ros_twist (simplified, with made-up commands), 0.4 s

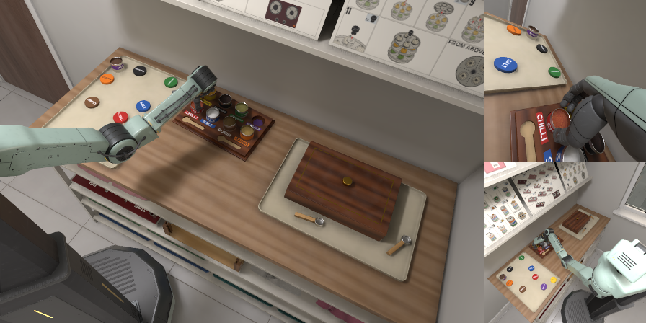R 413 -626 71, 1 0 -100, 99 -17 1, 50, tips 19 21 148, 31 89 150, 8 90 150, -13 52 67. Base. Camera -513 -375 1075, 49 -26 -83, -39 -92 5

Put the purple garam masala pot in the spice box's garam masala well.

twist: {linear: {x: -0.001, y: 0.001, z: 0.126}, angular: {x: 0.01, y: 0.02, z: 0.02}}
gripper: {position: 0.060}
thumb: {thumb_x: 0.000, thumb_y: -0.007, thumb_z: 0.002}
index: {index_x: 0.000, index_y: 0.009, index_z: 0.000}
middle: {middle_x: 0.000, middle_y: 0.009, middle_z: 0.000}
ring: {ring_x: 0.000, ring_y: -0.006, ring_z: 0.023}
cmd_vel: {linear: {x: 0.000, y: 0.000}, angular: {z: 0.000}}
